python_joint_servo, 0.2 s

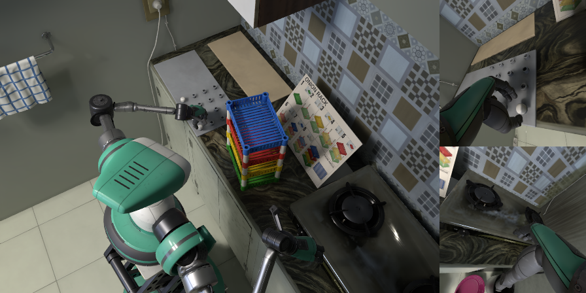R joints 122 105 -77 132 -101 100 -130, 341 -428 1143, 0 1 -100, 86 -51 0, 96, tips 15 -12 123, 21 106 124, 4 106 125, -13 107 122, -28 104 102. L joints 53 84 -58 124 45 -68 71, 467 353 907, 0 1 -100, -92 -39 0, 36, tips 15 -21 124, 24 -72 125, 6 -72 125, -10 -41 66, -22 -39 60. Torso joints 253. Base. Camera -108 -619 2438, 31 44 -84, 80 -60 -1
right.servo_j([2.124, 1.841, -1.346, 2.300, -1.760, 1.745, -2.261])
right.gripper.move(0.096)
right.move_thumb(0.015, -0.012, 0.123)
right.move_index(0.021, 0.106, 0.124)
right.move_middle(0.004, 0.106, 0.125)
right.move_ring(-0.013, 0.107, 0.122)
right.move_little(-0.028, 0.104, 0.102)
left.servo_j([0.930, 1.462, -1.009, 2.161, 0.788, -1.193, 1.238])
left.gripper.move(0.036)
left.move_thumb(0.015, -0.021, 0.124)
left.move_index(0.024, -0.072, 0.125)
left.move_middle(0.006, -0.072, 0.125)
left.move_ring(-0.010, -0.041, 0.066)
left.move_little(-0.022, -0.039, 0.060)
torso.move(0.253)
base.move(0.000, 0.000, 0.000)

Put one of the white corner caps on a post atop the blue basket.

left.servo_j([0.919, 1.457, -1.016, 2.155, 0.772, -1.183, 1.247])
left.move_thumb(0.015, -0.022, 0.124)
left.move_index(0.023, -0.072, 0.125)
left.move_little(-0.021, -0.039, 0.059)
